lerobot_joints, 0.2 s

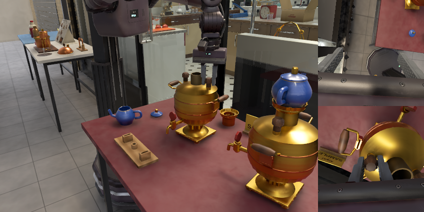R joints 101 26 -119 56 -76 22 20, 624 -269 241, 0 0 -100, -99 -16 0, 25. L joints 42 113 -1 141 -70 39 -54, 343 261 462, 33 -28 -90, -42 -90 13, 110. Torso joints 752. Base. Camera 932 -1118 540, -48 78 -40, 86 51 -4
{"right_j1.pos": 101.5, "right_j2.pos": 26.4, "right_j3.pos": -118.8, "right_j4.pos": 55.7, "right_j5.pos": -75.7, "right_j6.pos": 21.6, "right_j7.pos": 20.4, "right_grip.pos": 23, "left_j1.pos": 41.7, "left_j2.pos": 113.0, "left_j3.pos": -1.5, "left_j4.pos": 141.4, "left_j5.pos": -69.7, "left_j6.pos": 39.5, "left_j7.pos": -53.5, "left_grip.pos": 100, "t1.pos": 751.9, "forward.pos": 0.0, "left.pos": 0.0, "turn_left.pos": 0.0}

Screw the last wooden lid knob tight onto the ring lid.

{"right_j1.pos": 100.8, "right_j2.pos": 26.9, "right_j3.pos": -117.2, "right_j4.pos": 55.8, "right_j5.pos": -76.2, "right_j6.pos": 19.9, "right_j7.pos": 45.7, "right_grip.pos": 0, "left_j1.pos": 41.6, "left_j2.pos": 112.9, "left_j3.pos": -1.5, "left_j4.pos": 141.4, "left_j5.pos": -69.7, "left_j6.pos": 39.4, "left_j7.pos": -53.5, "left_grip.pos": 100, "t1.pos": 752.2, "forward.pos": -0.1, "left.pos": -0.2, "turn_left.pos": 0.0}
